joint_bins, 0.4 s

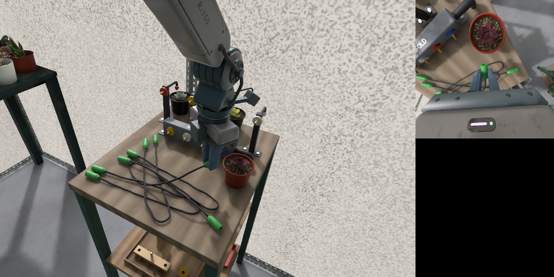R joints 8 36 -10 103 9 41 22, 551 -144 93, 0 -1 -100, -71 -70 0, 14. Torso joints 541. Camera 136 -206 477, 78 14 -61, 22 -97 6

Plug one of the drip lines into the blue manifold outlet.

139 154 150 91 108 136 61 0 128
